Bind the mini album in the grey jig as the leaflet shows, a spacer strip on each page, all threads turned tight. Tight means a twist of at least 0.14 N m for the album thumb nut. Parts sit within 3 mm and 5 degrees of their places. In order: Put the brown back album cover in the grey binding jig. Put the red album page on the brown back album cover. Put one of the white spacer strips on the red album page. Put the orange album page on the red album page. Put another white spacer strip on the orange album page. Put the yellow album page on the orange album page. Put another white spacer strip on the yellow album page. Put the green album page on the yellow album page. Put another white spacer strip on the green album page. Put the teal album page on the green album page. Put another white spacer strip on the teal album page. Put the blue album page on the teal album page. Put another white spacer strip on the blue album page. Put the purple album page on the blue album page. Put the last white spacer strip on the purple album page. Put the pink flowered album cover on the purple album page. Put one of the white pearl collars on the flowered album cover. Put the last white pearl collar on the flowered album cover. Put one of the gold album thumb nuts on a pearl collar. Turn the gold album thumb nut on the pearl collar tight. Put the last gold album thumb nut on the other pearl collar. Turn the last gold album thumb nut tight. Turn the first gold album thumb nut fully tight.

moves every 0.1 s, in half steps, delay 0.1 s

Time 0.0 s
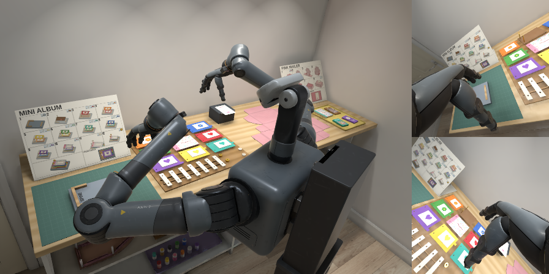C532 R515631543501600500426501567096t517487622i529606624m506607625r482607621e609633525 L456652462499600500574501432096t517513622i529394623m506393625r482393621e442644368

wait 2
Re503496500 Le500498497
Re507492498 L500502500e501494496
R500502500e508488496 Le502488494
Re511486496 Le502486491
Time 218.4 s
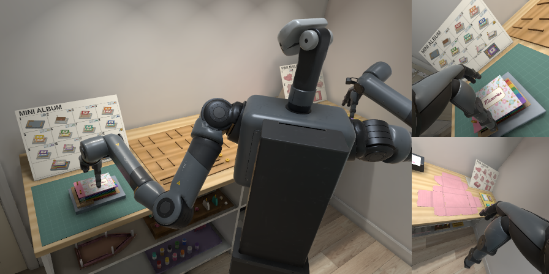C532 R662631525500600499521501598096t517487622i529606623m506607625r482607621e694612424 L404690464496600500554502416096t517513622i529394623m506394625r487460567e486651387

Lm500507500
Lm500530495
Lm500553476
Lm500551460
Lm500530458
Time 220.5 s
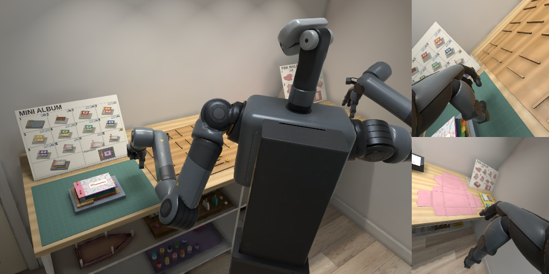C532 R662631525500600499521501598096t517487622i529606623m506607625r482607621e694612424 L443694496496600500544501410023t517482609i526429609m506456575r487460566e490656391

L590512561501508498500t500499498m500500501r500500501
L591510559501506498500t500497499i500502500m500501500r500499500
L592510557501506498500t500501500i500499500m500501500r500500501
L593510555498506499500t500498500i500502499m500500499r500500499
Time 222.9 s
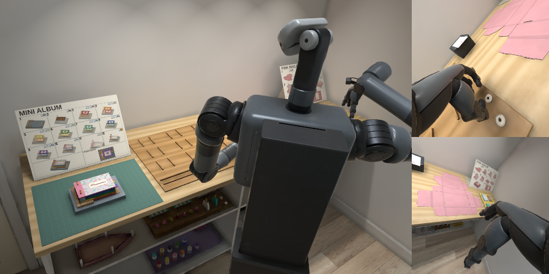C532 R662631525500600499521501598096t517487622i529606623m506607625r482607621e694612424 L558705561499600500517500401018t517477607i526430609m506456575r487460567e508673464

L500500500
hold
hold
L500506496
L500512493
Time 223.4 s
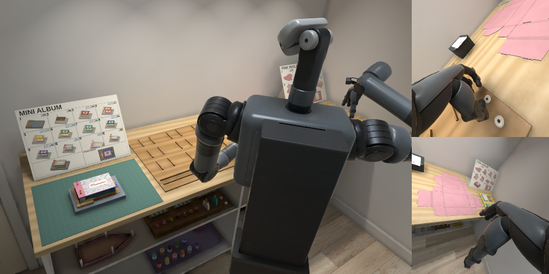C532 R662631525500600499521501598096t517487622i529606623m506607625r482607621e694612424 L558705561500600500517500401018t517477607i526430609m506456575r487460567e509672464

L499522494
L498526496
L499520497
L501512498
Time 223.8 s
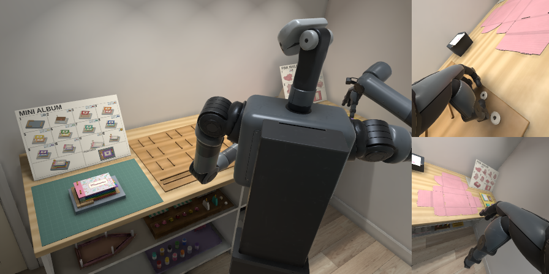C532 R662631525500600499521501598096t517487622i529606623m506607625r482607621e694612424 L558710560500600500517500401018t517477607i526430609m506456575r487460567e508673463

hold
hold
Lt500498500i500502500
Lt500495500i500505500
hold
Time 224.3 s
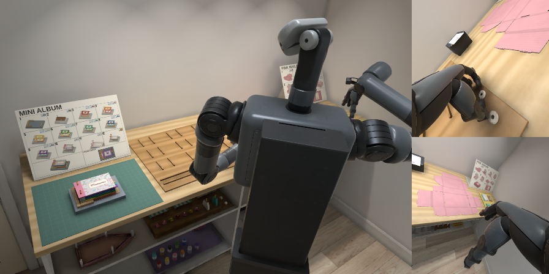C532 R662631525500600499521501598096t517487622i529606623m506607625r482607621e694612424 L558711560500600500517500401016t517476607i526431609m506456575r487460567e508673462

Li500505500
Lt500498500i500505500
Li500505500
Lt500498500i500505500
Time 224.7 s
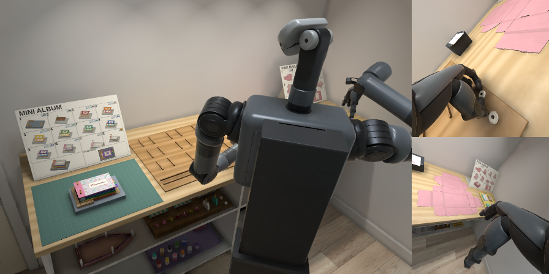C532 R662631525500600499521501598096t517487622i529606623m506607625r482607621e694612424 L558711560500600500517500401008t517472607i525439609m506456575r487460567e508673462

Lt500497500i500505500
Lt500497500i500505500
Lt500500499i500501500
Lt500498499i500503498m500500498r500499498
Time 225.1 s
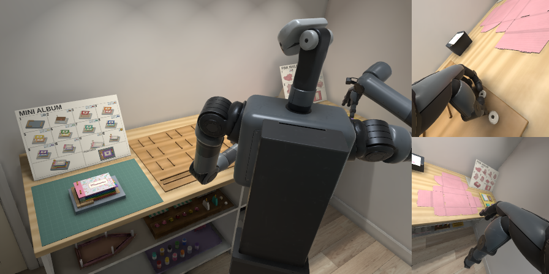C532 R662631525500600499521501598096t517487622i529606623m506607625r482607621e694612424 L558711560500600500517500401005t517471608i525442610m506456575r487460567e508673462

Lt501495498i500504497m500500497r500500497
Lt501494498i500505497m500500497r500500497
Lt501492497i499506497m500500497r500500497
Lm500500497r500500497
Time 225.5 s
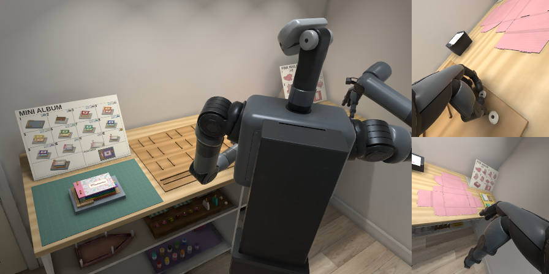C532 R662631525500600499521501598096t517487622i529606623m506607625r482607621e694612424 L558711560500600500517500401005t517471608i525442609m506456572r487460564e508673462

Lm500500497r500500497
Lm500500497r500500497
L498498499
L497488498i499507496m500500497r500499497
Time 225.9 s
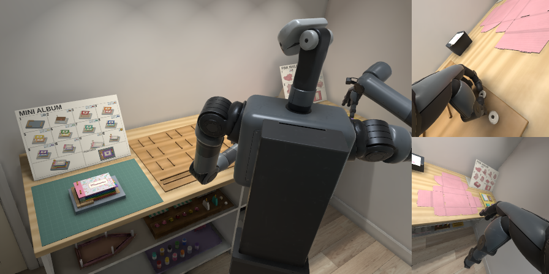C532 R662631525500600499521501598096t517487622i529606623m506607625r482607621e694612424 L558711560500600500517500401005t517470608i525442609m506456568r487460560e508673462

L490476496
L479464489500498500500m500500497r500499498
L465452481500496500500
L446442469500494500500
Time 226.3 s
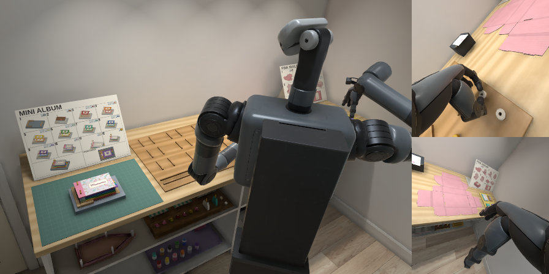C532 R662631526500600499521501598096t517487622i529606623m506607625r482607621e694612424 L555705558500600500518500402005t517470608i525442609m506456565r487459558e507673461

L432440462500490500500m500499499r500499499
L418454458499490502500e456502461
L408470459499490502500
L403486459499490502500
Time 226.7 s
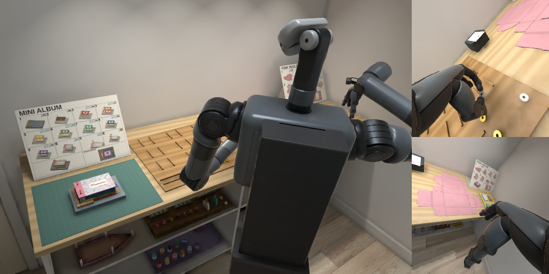C532 R662631525500600499521501598096t517487622i529606623m506607625r482607621e694612424 L536693549500600500525500403005t517470608i525442609m506455564r486458557e497674451

L402494457499490502500
L402498457500490500500
L403500459500488500500
L403498459499488502500e459484437
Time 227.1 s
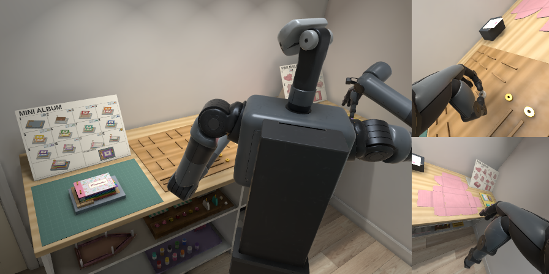C532 R662631525500600499521501598096t517487622i529606623m506607625r482607621e694612424 L518693540501600500532500405005t517470608i525442609m506455564r486458557e490673440

L402498457499490502500
L403498459501490503500
L403500459501490503500
L404498457500490500500
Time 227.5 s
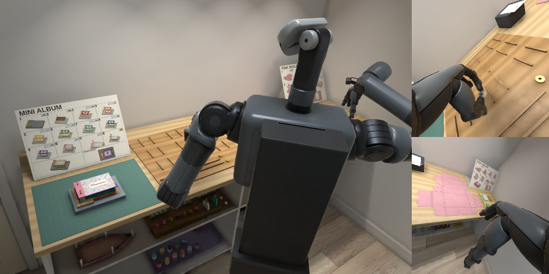C532 R661631525500600499521501598096t517487622i529606623m506607625r482607621e694612424 L496693531500600500540500408005t517470608i525442609m506455564r486458557e483669426

L405498452500490500500
L407498449500490500500e485470437
L407500449499488502500e488468440
L407498449499488502500e493468444
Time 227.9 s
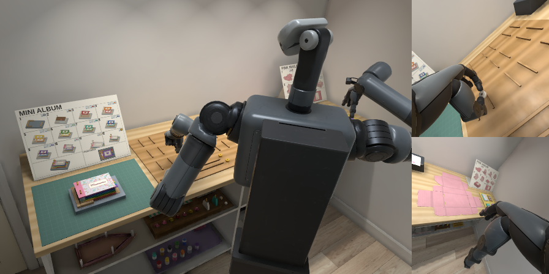C532 R662631525500600499521501598096t517487622i529606623m506607625r482607621e694612424 L475693520501600500547500411005t517470608i525442609m506455564r486458557e479663411

L410498448500490500500e498470447
L408500447502490501500e498470450
L408498447501490503500
L411498447499490502500
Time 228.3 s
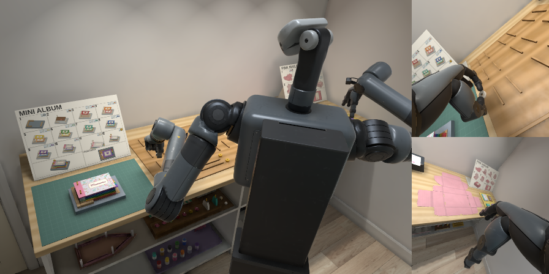C532 R662631525500600499521501598096t517487622i529606623m506607625r482607621e694612424 L455693509500600500554500416005t517470608i525442609m506455564r486458557e478657400

L410500444499488502500
L413498443500488500500
L414498442500490500500
L414498442499490502500
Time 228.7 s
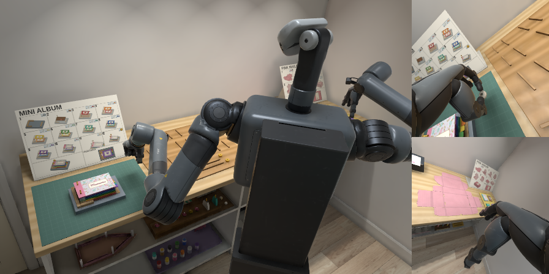C532 R662631525500600499521501598096t517487622i529606623m506607625r482607621e694612424 L435693496500600500560500420005t517470608i525442609m506455564r486458557e479650392

L412498441501490503500e503484483
L412498441502490501500e510498492
L412500441500488500500e504500498
L412498441500488500500e503510507
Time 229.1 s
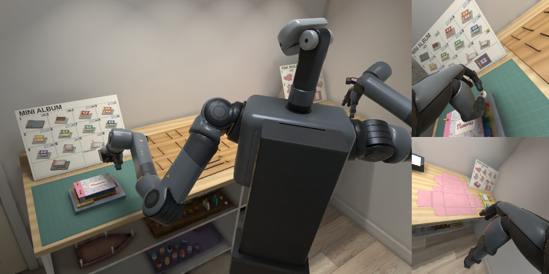C532 R662631525500600499521501598096t517487622i529606623m506607625r482607621e694612424 L416693483500600500566500425005t517470608i525442609m506455564r486458557e479647388

L412498441500490500500e496506510
L414500442499490502500
L415498444499490502500
L426498449500490500500
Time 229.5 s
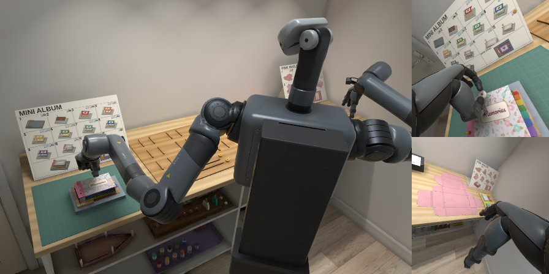C532 R662631525500600499521501598096t517487622i529606623m506607625r482607621e694612424 L397693470500600500572500431005t517470608i525442609m506455564r486458557e478647389

L438498459502490501500
L457498471501488503500
L472498480500490500500
L485498490500494500500
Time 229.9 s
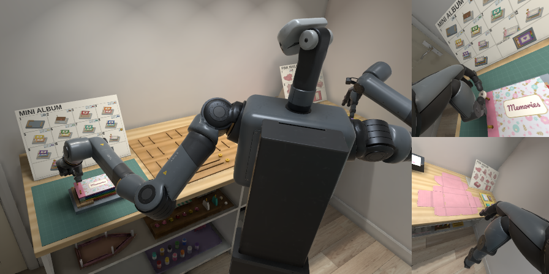C532 R661631525500600499521501598096t517487622i529606623m506607625r482607621e694612424 L385693461500600500578500437005t517470608i525442609m506455564r486458557e474645390

hold
hold
hold
L504502500
L508506503
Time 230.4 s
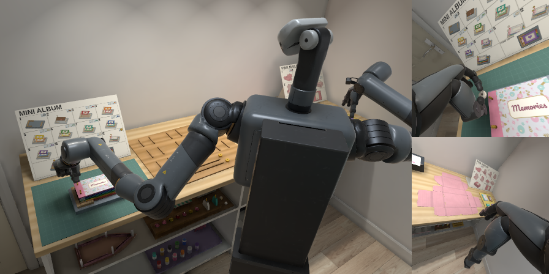C532 R662631525500600499521501598096t517487622i529606623m506607625r482607621e694612424 L384693461500600500579500438005t517470608i525442609m506455564r486458557e473644390

L510510504
L512510503
L509508501
L503506499
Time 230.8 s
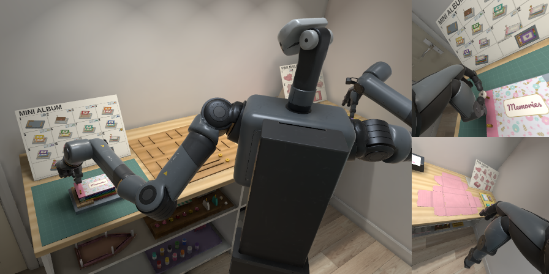C532 R662631525500600499521501598096t517487622i529606623m506607625r482607621e694612424 L386695461500600500579500438005t517470608i525442609m506455564r486458557e475645390

L500506500t502492497r500499500
L500506500
L500506500
L500506500
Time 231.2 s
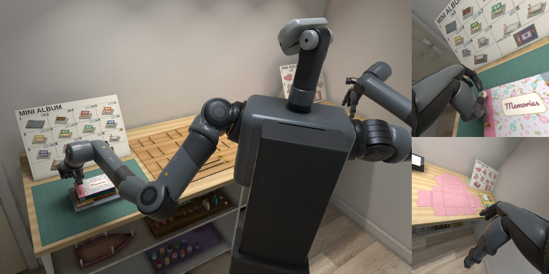C532 R662631525500600499521501598096t517487622i529606623m506607625r482607621e694612424 L386696461500600500579500438005t517470608i525442609m506455564r486457557e475646390

L500506500
L500506500
hold
hold
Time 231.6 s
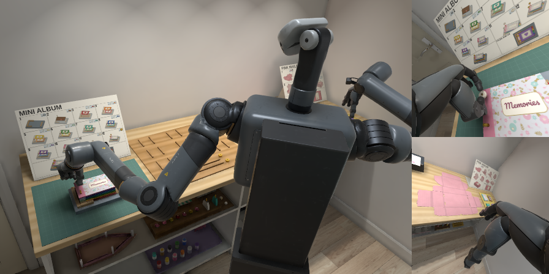C532 R662631525500600499521501598096t517487622i529606623m506607625r482607621e694612424 L386697461500600500579500438005t517471608i525442609m506455564r486457557e475646390

hold
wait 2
L500504500
L500508500
L500510500
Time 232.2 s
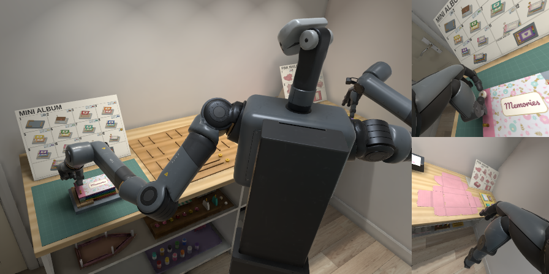C532 R662631525500600499521501598096t517487622i529606623m506607625r482607621e694612424 L386698461500600500579500438005t517471608i525442609m506455564r486457557e475647391

L500510500
L500508500
L500506500t502494498i500505498
Lt501498499i500502499
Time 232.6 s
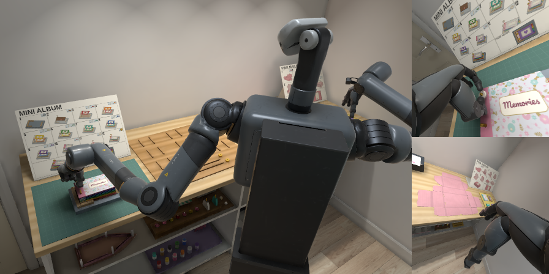C532 R662631525500600499521501598096t517487622i529606623m506607625r482607621e694612424 L386700461500600500579500438005t517471608i525442609m506455564r486457557e476647391

Lt500501500i500499500
Lt500502500
Lt499503500i500497500
Lt500503500i501494500m500501504r500501503
